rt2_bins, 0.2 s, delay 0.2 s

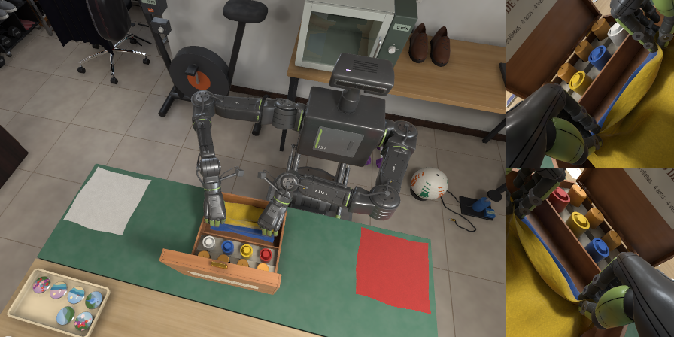R 459 -364 805, 12 1 -99, 90 42 11, 0, tips 15 37 124, 21 49 125, 3 45 124, -13 47 122, -27 49 110. L 447 -196 808, 12 0 -99, -93 36 -11, 0, tips 15 -33 124, 21 -47 125, 2 -46 125, -13 -47 122, -28 -49 110. Base. Camera 862 -153 1864, -53 -12 -84, -24 97 1

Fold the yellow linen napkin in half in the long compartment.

0 128 128 128 128 128 128 255 128 128 128 128 128 128 128 128 128 128 128 128 128 128 128 128 128 128 128 128 128 254 128 128 128 128 128 128 128 128 128 128 128 128 128 128 128 128 128 128
